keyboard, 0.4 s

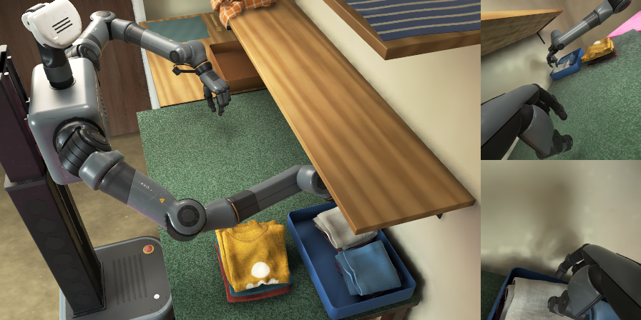R 330 982 829, 24 97 8, 97 -23 -8, 19, tips 17 22 123, 26 71 125, 6 44 75, -13 40 67. L -95 931 1266, 10 97 -20, -73 21 65, 14, tips 16 -25 123, 25 -67 124, 6 -44 75, -13 -40 66. Base. Camera 1070, -1 68 73, 100 2 0

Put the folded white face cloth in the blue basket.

R> d1 r1 x1 thumb 0 1 0
